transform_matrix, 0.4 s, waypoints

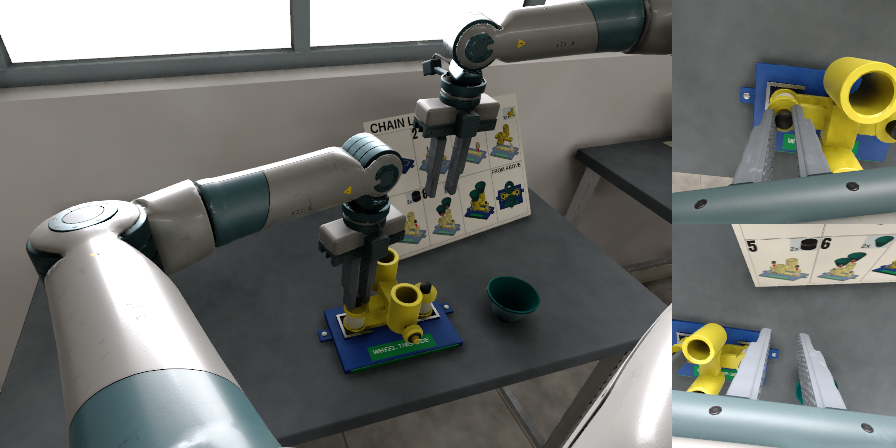R 540 -317 209, 0 0 -100, -33 -94 0, 30. L 500 -97 86, 0 1 -100, -8 -100 -1, 19. Camera 116 246 638, 63 -48 -61, -59 -81 3
right matrix: 0.944 -0.330 0.004 0.540 -0.330 -0.944 -0.003 -0.317 0.005 0.001 -1.000 0.209; gripper: 0.030
left matrix: 0.997 -0.076 0.005 0.500 -0.076 -0.997 0.009 -0.097 0.004 -0.009 -1.000 0.086; gripper: 0.019

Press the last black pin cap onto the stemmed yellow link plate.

right matrix: 0.944 -0.331 0.003 0.541 -0.331 -0.944 -0.003 -0.317 0.004 0.002 -1.000 0.208
left matrix: 0.997 -0.077 0.004 0.500 -0.077 -0.997 0.008 -0.097 0.004 -0.008 -1.000 0.075; gripper: 0.001
